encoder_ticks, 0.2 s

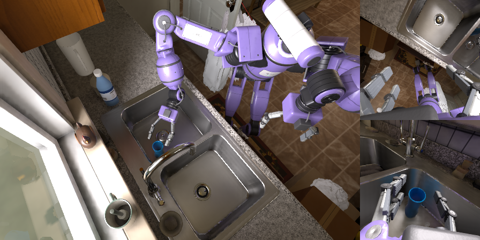R joints 88 121 -116 130 -45 -50 143, 497 -505 174, 92 -19 -34, -19 -98 5, 82. L joints 148 53 -80 98 -58 98 -101, 487 -32 454, 0 0 -100, 0 -100 0, 128. Torso joints 391. Camera 868 -343 1108, -47 -7 -88, -18 98 1
3053,3420,732,3524,1536,1481,3674,82,3730,2653,1143,3163,1390,3159,904,128,391

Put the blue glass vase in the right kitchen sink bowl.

3081,3526,778,3581,1581,1567,3624,82,3731,2654,1143,3164,1390,3158,905,128,390
